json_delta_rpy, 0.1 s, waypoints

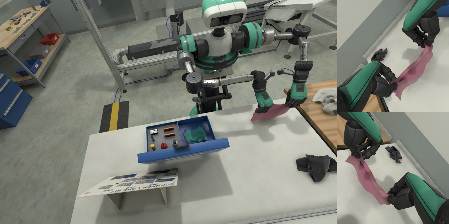R 458 146 990, -5 -3 -100, 94 34 -6, 0, tips 15 36 124, 21 49 125, 4 47 125, -13 47 122, -28 49 109. L 452 306 989, -5 1 -100, -96 29 5, 0, tips 16 -41 123, 21 -55 125, 4 -55 124, -12 -51 122, -28 -53 109. Base. Camera 974 -364 1781, -62 -4 -78, 12 98 -14

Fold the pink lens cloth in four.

{"right": {"position": {"x": -9.3, "y": -36.6, "z": 1.7}, "rotation": {"roll": -0.9, "pitch": 2.5, "yaw": 1.5}, "grip": 0.01, "thumb": {"thumb_x": 1.9, "thumb_y": 15.9, "thumb_z": -5.7}, "index": {"index_x": -0.9, "index_y": -8.0, "index_z": -3.0}, "middle": {"middle_x": 0.7, "middle_y": -3.0, "middle_z": -1.6}, "ring": {"ring_x": 0.0, "ring_y": 0.7, "ring_z": 0.0}, "little": {"little_x": 0.1, "little_y": 0.4, "little_z": 0.0}}, "left": {"position": {"x": -12.3, "y": -37.3, "z": 1.7}, "rotation": {"roll": 0.9, "pitch": 2.8, "yaw": 1.5}, "thumb": {"thumb_x": 0.9, "thumb_y": -8.3, "thumb_z": -3.1}, "index": {"index_x": -0.4, "index_y": 6.0, "index_z": -2.2}, "middle": {"middle_x": 0.1, "middle_y": 1.7, "middle_z": -0.8}, "ring": {"ring_x": 0.0, "ring_y": -0.9, "ring_z": 0.0}, "little": {"little_x": 0.0, "little_y": 0.1, "little_z": 0.0}}, "base": {"forward": 0.2, "left": 0.0, "turn_left": 0.0}}
